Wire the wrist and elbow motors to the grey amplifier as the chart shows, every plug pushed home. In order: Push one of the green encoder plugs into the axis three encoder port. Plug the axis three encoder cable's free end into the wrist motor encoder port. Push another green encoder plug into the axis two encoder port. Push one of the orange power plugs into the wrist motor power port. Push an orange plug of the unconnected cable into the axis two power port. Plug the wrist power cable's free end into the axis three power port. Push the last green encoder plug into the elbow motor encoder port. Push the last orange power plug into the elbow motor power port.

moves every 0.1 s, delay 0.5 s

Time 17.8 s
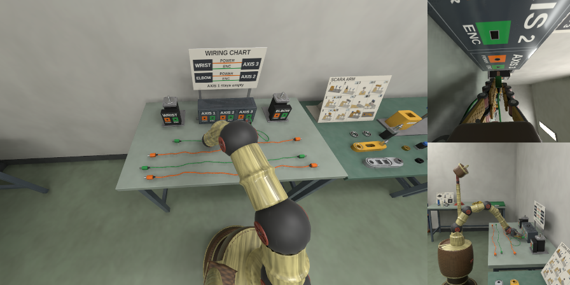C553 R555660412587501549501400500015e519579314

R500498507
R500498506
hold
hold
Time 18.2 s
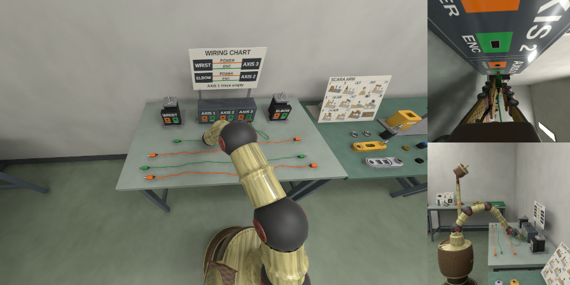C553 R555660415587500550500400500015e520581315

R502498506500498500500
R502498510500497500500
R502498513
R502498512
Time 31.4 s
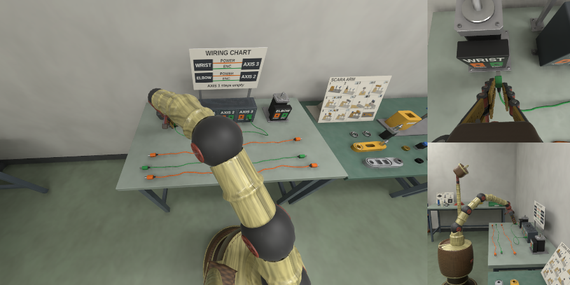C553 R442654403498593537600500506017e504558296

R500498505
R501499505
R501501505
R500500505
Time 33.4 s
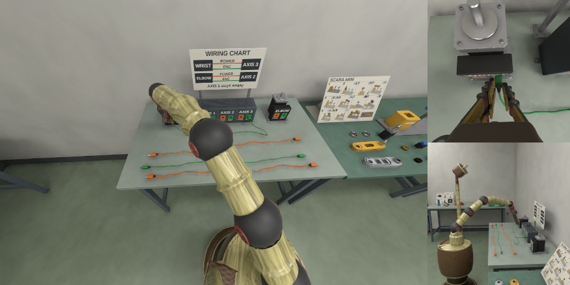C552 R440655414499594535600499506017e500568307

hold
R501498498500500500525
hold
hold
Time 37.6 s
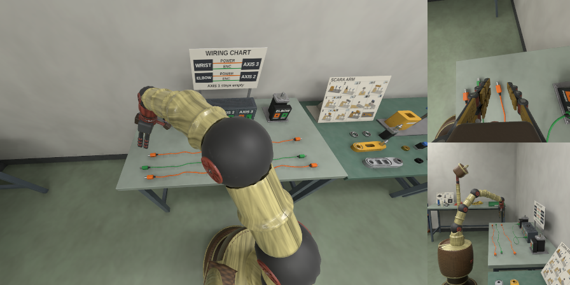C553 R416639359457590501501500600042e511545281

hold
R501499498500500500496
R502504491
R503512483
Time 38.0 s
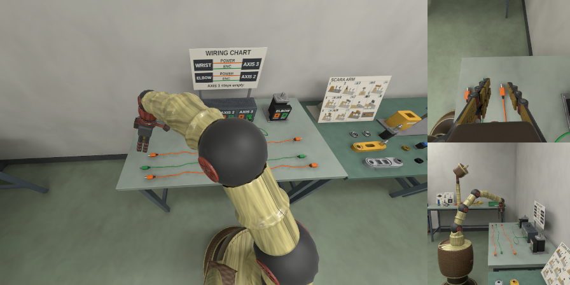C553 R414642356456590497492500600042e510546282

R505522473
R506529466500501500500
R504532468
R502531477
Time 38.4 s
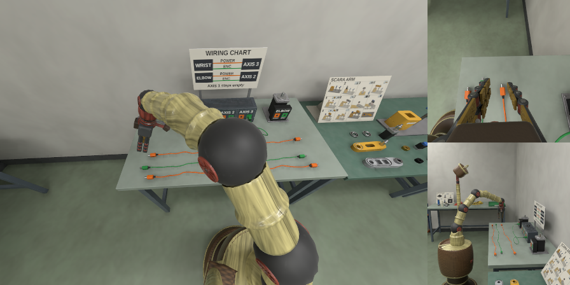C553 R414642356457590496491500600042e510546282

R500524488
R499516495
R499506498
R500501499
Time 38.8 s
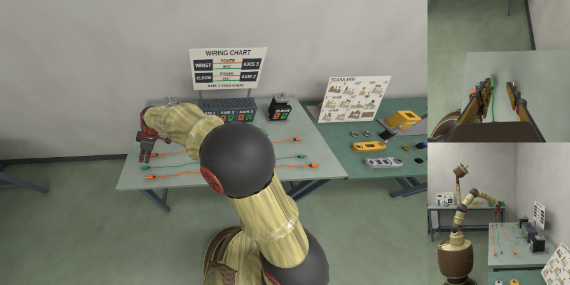C553 R416653344457590497492500600038e511544278

hold
hold
R500503498500500500492
R499507498500500500486
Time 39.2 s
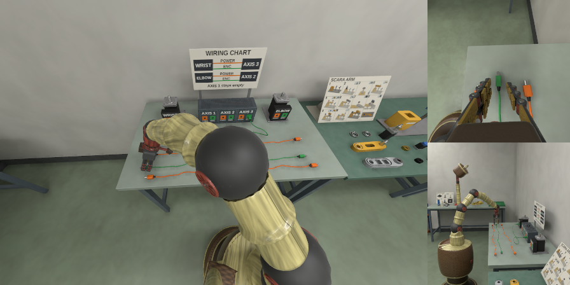C553 R416663340457590497492500600038e509546277

R499507498
R499503499
R500500499
R500499499
R500498499500500500476
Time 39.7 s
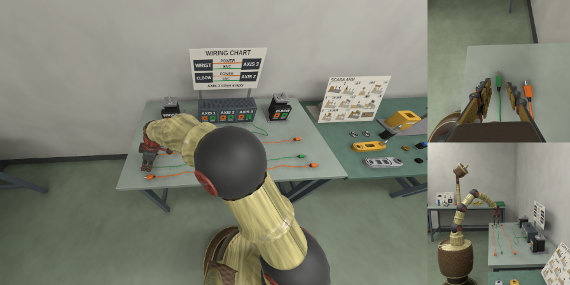C553 R415664340457590497492500600038e508546278

hold
R501498499
hold
hold
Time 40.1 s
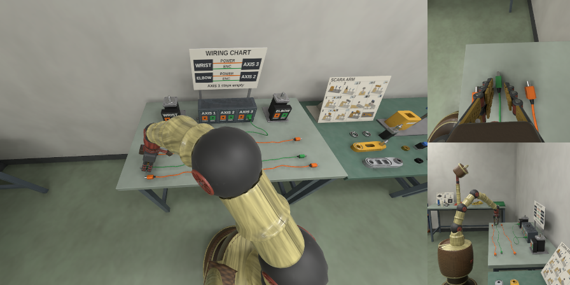C553 R415667340457590497492500600024e507548278

hold
Re496498504
hold
hold
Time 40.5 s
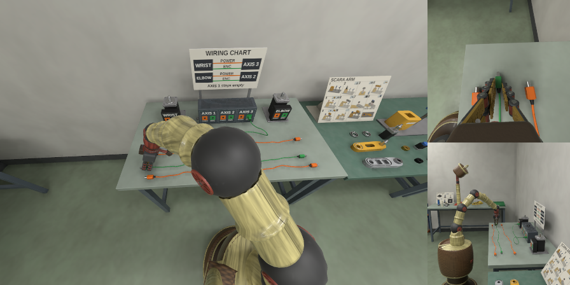C553 R415667340457590496492500600016e507548278

hold
R503494499
R506489500501501500500
R511481502503503498500
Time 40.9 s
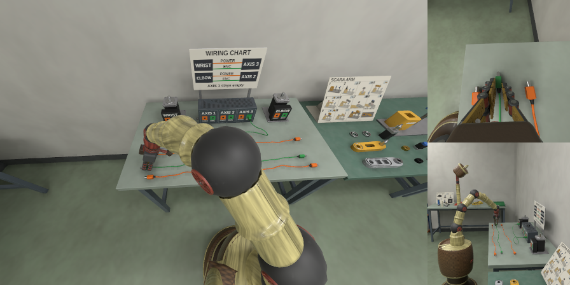C553 R415667340457590497492500600015e507547279

R517475505505505495500
R523471509508507493500
R529473513510509491500
R534477516512511489500
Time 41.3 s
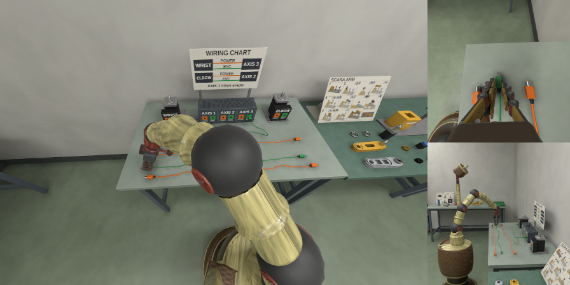C553 R415666340457590497492500600015e508547278

R536480519513512488500
R537483519513512488500
R539486519513512489500
R540490520513512489500
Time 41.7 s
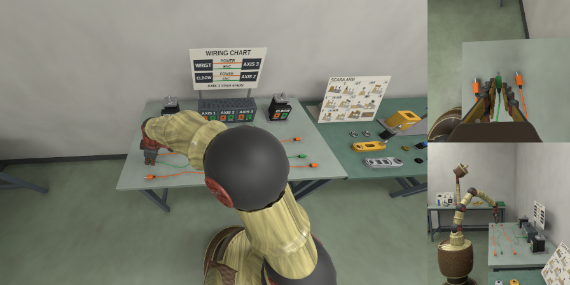C553 R423656343463593508500492600015e513541273

R540492520513513489500
R540494520512513488500
R540494521513512488500
R541495521513512488500
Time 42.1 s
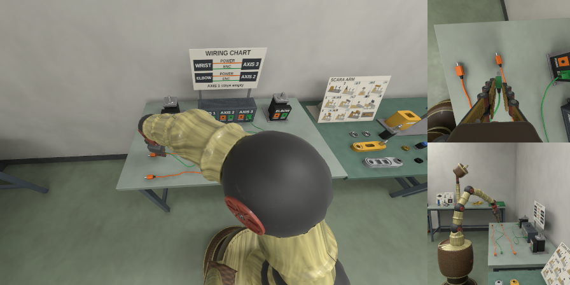C553 R438648352481594529514473595015e518536266

R541497520513512489500
R540498521513512489500
R540500521513512488500
R539501522513512488500
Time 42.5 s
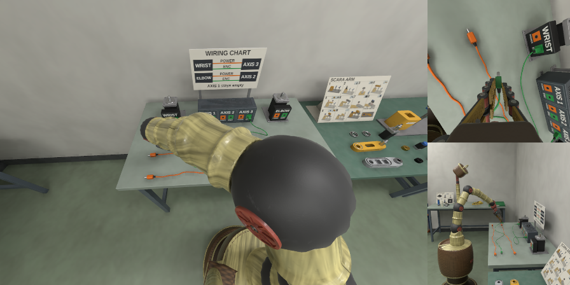C553 R455646361502588547525454585015e521535263

R539502522513512489500
R540502521513512489500
R540503521513512489500
R538504522514512489500
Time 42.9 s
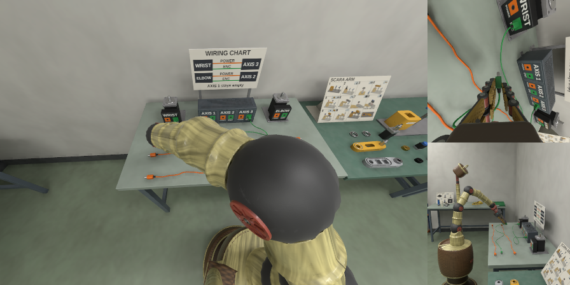C553 R472645370525577559529436571015e520537265

R538506522513512488500
R537507523513512488500
R536508523513512489500
R535510523513511489500
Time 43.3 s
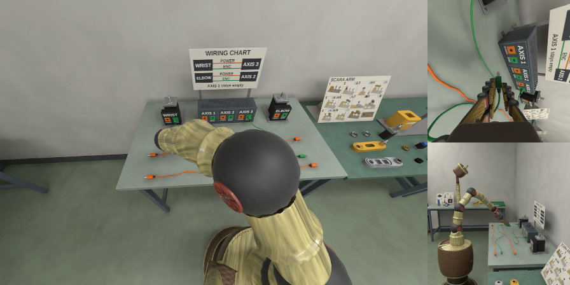C553 R489647380547560565529420553015e515542271

R534511523513511489500
R531512523512511489500
R527513522511510490500
R522513520510509491500
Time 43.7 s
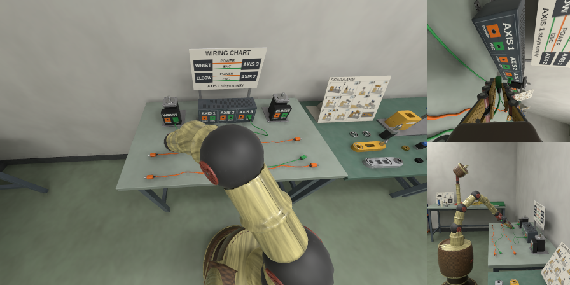C553 R505650390566539564523408532015e510551283

R517512518509507492500
R512509512506505494500
R508505507504503496500
Re496511512
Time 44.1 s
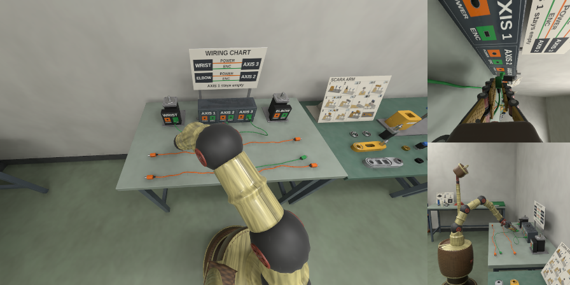C553 R518655400581517556512402513015e505566298

hold
R501499499
R501499499
hold
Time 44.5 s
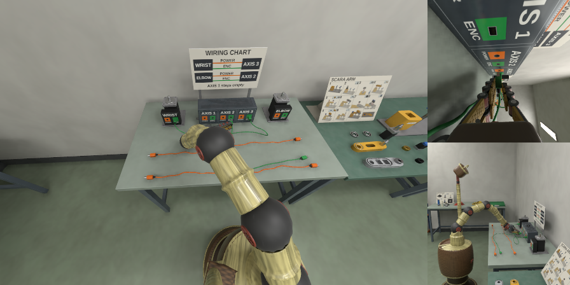C553 R525660407587503549503400501015e503581309

hold
R500498502501500500500
R499498505501499499500
R499498506
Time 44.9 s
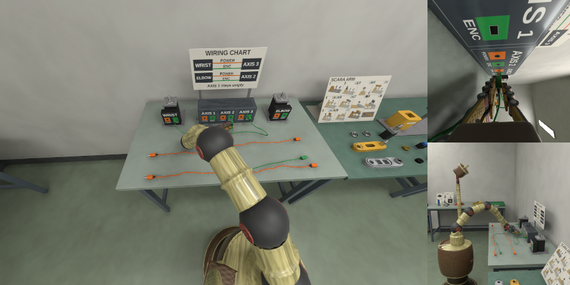C553 R525660408587502549502400500015e503582312

R500497506501499499500
R501497506
R501498506
R502498505
R502498505
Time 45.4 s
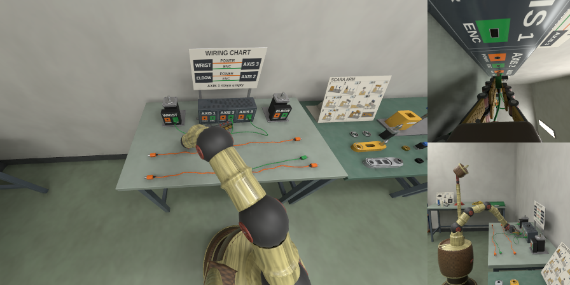C553 R525661409587501549501400500015e503584312

R501498506
R500498506500499500500
R499499505
hold
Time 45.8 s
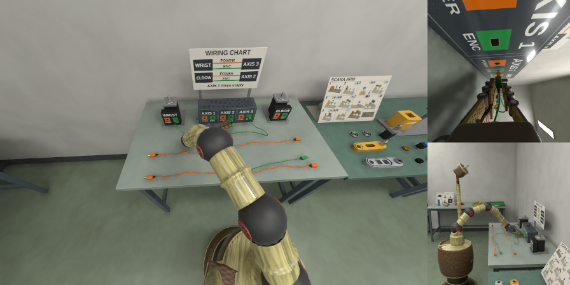C553 R525660412587500550500400499015e503585314

hold
R501498505500498500500
R502498510500497500500
R502498512
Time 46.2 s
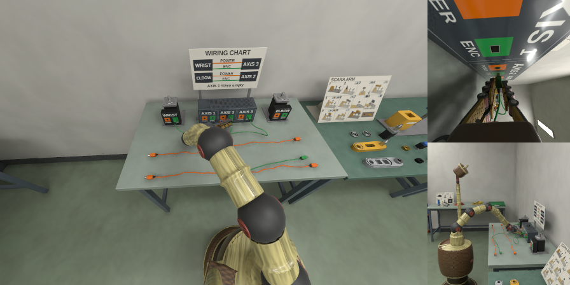C553 R525660415587500549500400499015e503587315

R502498512
hold
hold
R501498505500498501500
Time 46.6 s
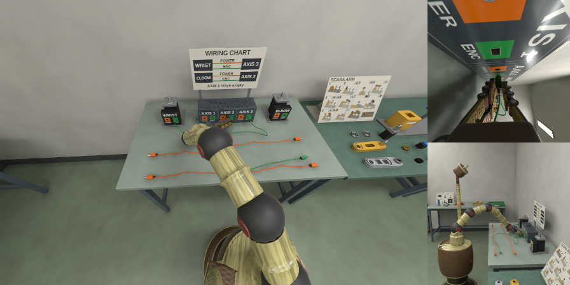C553 R525660416587499549500400499015e503588316

R500498500500499501500
R500498498
R501498497
R501498497
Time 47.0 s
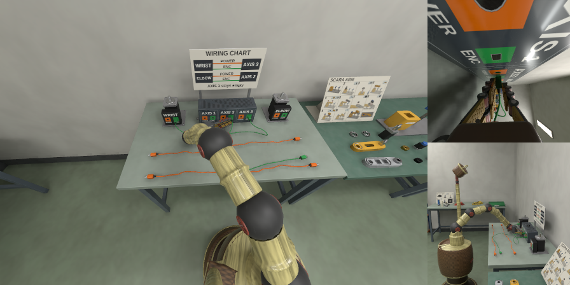C552 R525660419587499549499400499015e503590319

hold
hold
R500498497500500500527
hold
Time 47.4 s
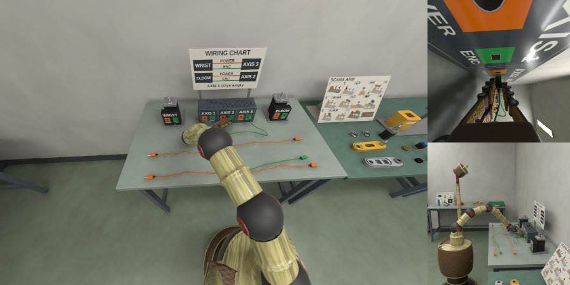C553 R525660417587499549500400499015e503588317

hold
hold
hold
hold
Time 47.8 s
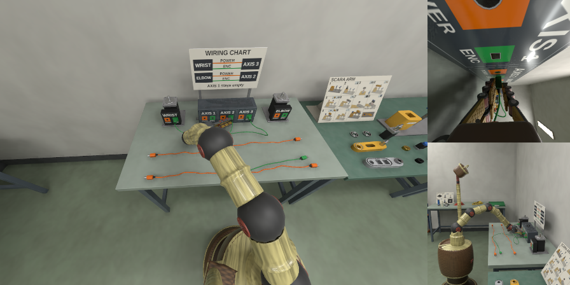C553 R525660416587499550500400499015e503587315

hold
hold
hold
R501498499
hold
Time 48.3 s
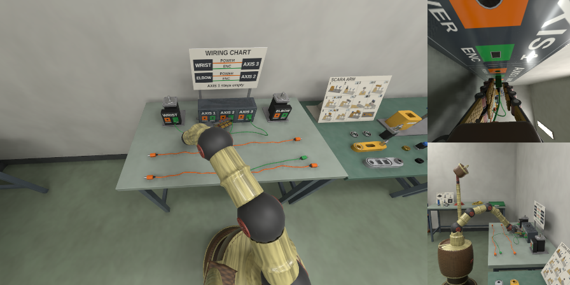C553 R525660416587499550500400499026e503587315

hold
R498498496
R494498493
R488496488499499501500
R484493484497498502500
R481487481494496504500
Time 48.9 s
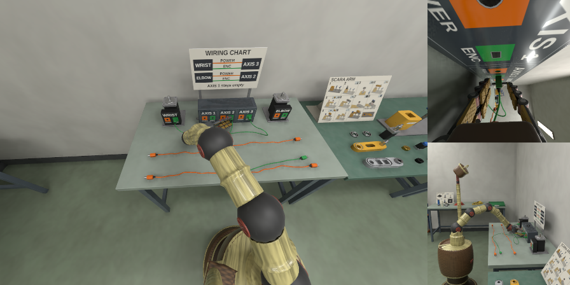C553 R525660416587500549500400499042e503587315

R480482481492493507500
R479479481489491508500
R478479482487490509500
R474480484487489510500
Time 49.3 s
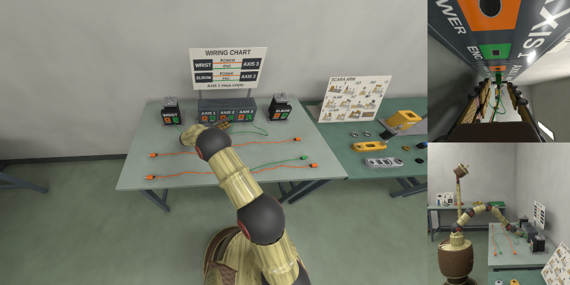C553 R521660413586501550501400500042e502586314

R472482485487489510500
R470484486486489510500
R469485487486490510500
R468486488487490510500
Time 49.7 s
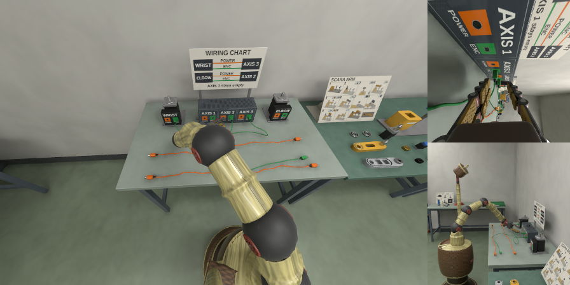C553 R512653405579516559509401515042e502572303

R468488488487489510500
R468489488486489510500
R467490488486489510500
R466491489486489510500
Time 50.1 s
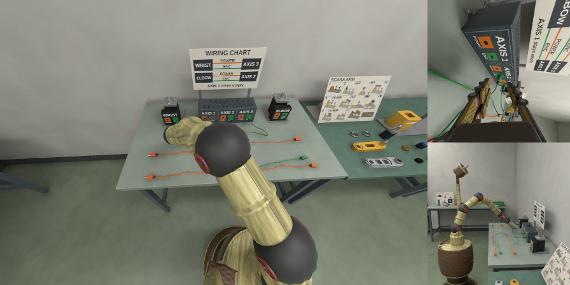C553 R499646399565539566518409536042e506556290

R466492489486489510500
R465492490486489510500
R465493490487489511500
R465495490487489511500
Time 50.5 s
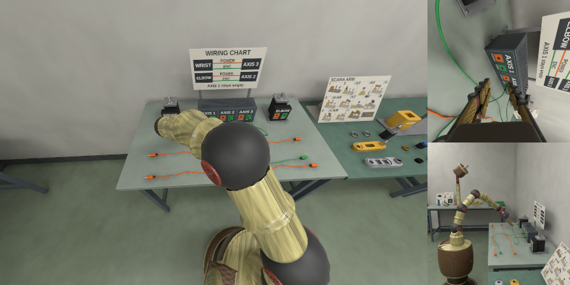C553 R485642394547560565523421556042e511547281

R465494490486488510500
R465495490486488510500
R465497490486488510500
R465498490486489510500
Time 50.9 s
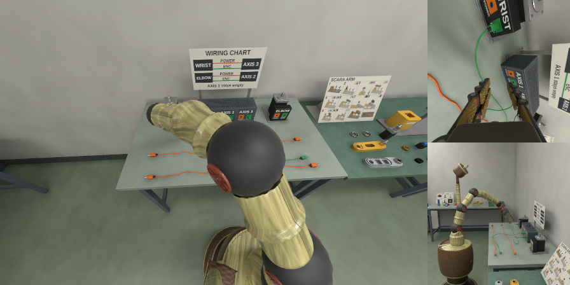C553 R470639390528577557522437574042e513543277

R464499490486489510500
R465499490486489510500
R465501490486488511500
R466502490486488511500
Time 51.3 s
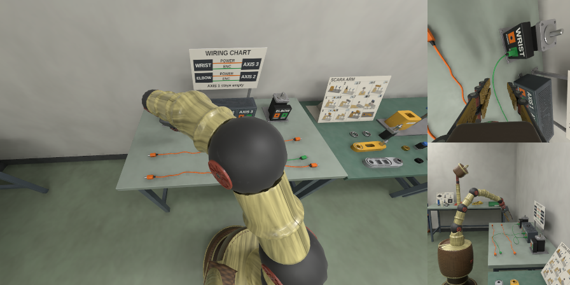C553 R454638386507590544516456588042e514542278

R467504490487489510500
R470506490488490509500
R474507491489491508500
R482505493491493506500
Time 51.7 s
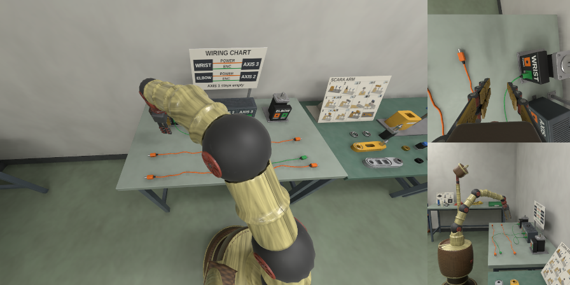C553 R439638382488596525505476597042e511545283

R489504495494496504500
R496502496497498503500
hold
hold
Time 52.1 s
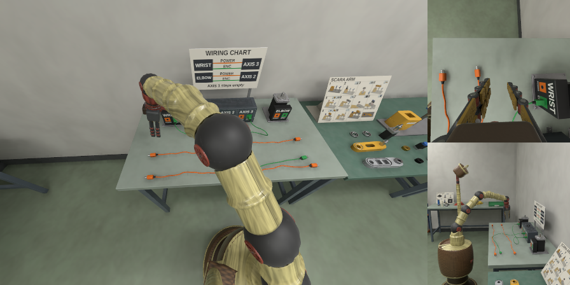C553 R424640378473596504492493599042e507552291

hold
hold
hold
R502505492
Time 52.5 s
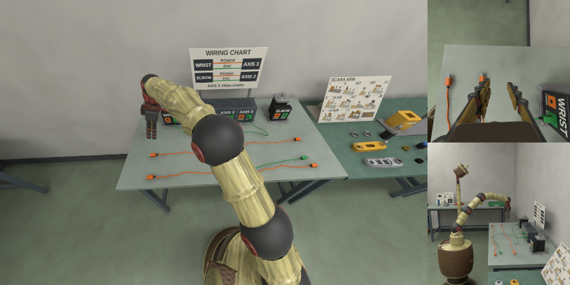C553 R420642376468595495486500599042e505557296

R503513483
R504522472
R505528466
R505532468
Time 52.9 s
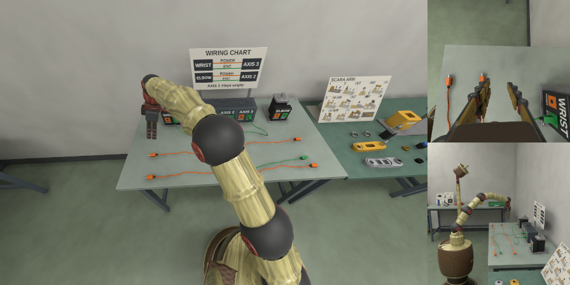C553 R420642376468594495486500599042e505557296

R502531476500500499500
R500525487
R499516495
R500507498
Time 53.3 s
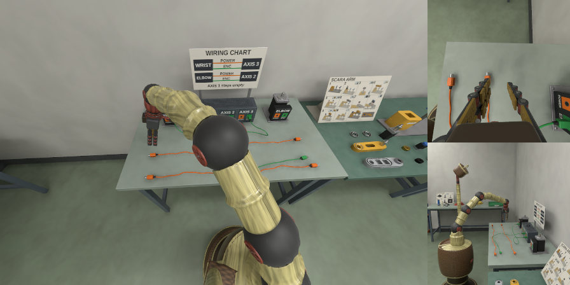C553 R421650368468594495486500599042e506554292

hold
hold
hold
R500498499
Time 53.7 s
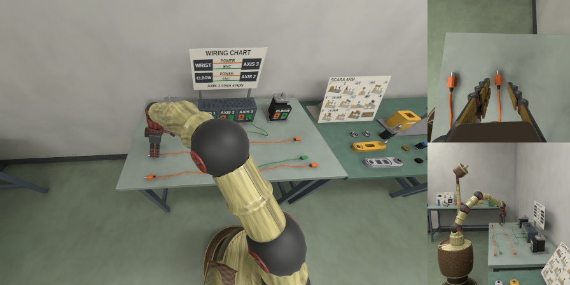C553 R421662360468595496487500599042e505553289

hold
R500498499
R500498499
hold
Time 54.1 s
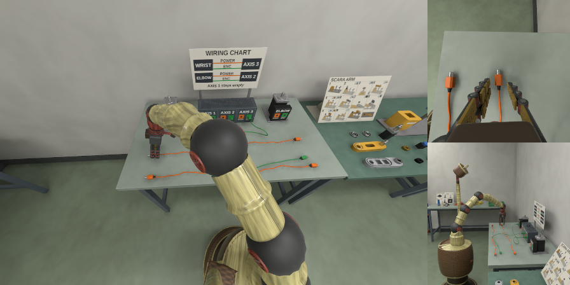C553 R421664360468595495486500599042e505554289

hold
R500502498500500501492
R500506498500500501486
R499507498
R499503498
R499500498
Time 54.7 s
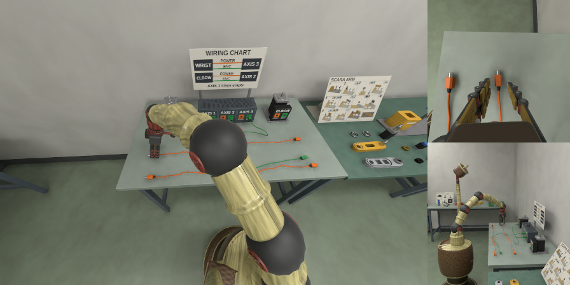C553 R421664360468595495486500599042e505554289

hold
R501499499500500500472
hold
R501498499
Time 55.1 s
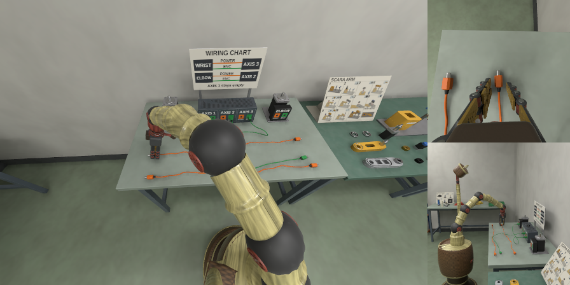C553 R420667360468595495486500599034e504555290

hold
hold
hold
hold
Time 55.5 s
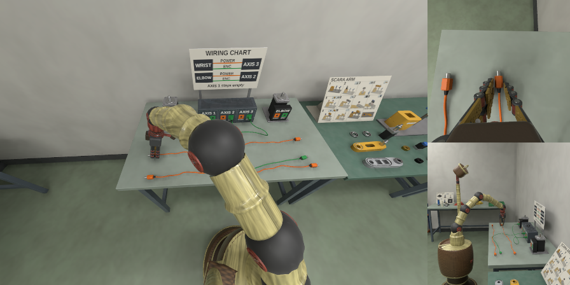C553 R420667360468595495486500599022e504555290

hold
R502494499
R503490499501501500500
R505484500501504500500
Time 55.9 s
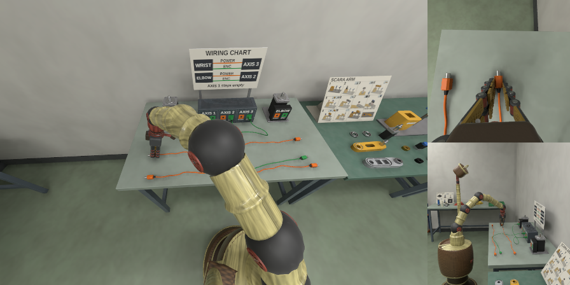C553 R420667360468595495486500599019e504555290

R505480502500508500500
R505477505500512500500
R505478507500516500500
R504479508500518500500
R504481510500519499500
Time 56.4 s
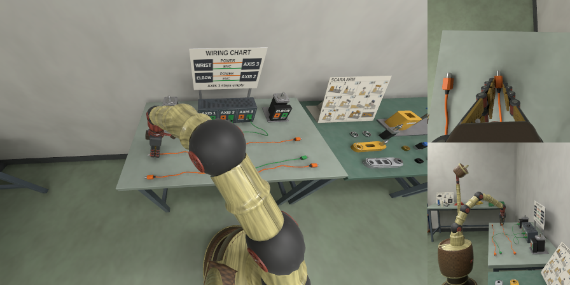C553 R421665360468595496487500599019e505554289

R504483512500519499500
R504484514500519500500
R504486516501519500500
R504488517501519500500
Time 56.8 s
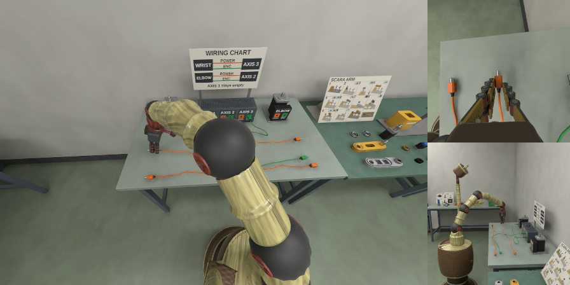C553 R422657362467594501504500600019e508550286

R504491518501519500500
R504493519500519500500
R504496519500519500500
R504497519501519500500
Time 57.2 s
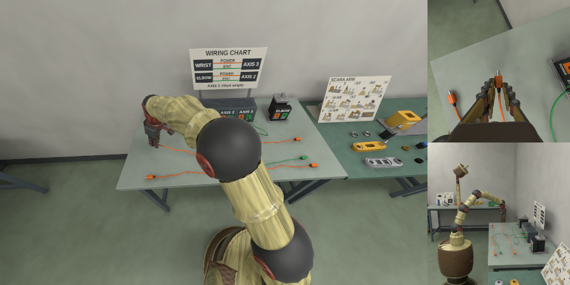C553 R424650368469595510532500595019e509548285

R504498520501519500500
R504500519501519500500
R503502519501519500500
R503504519501519500500
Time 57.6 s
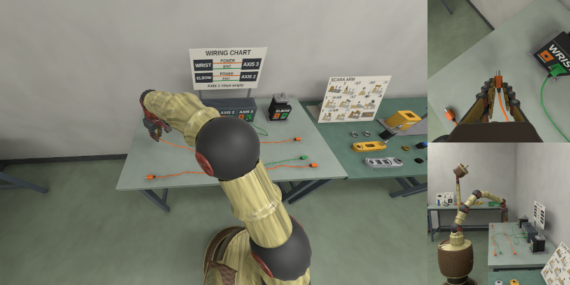C553 R425647376474595518557500582019e508549286

R503504519500519500500
R503506518500519500500
R502506518501519500500
R502507517501519500500
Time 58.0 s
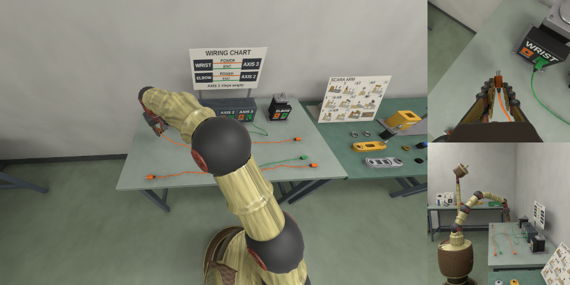C553 R427647385480595525578500562019e505552289

R502507515501518500500
R502507513501515500500
R501505508501511500500
R501502505501507500500
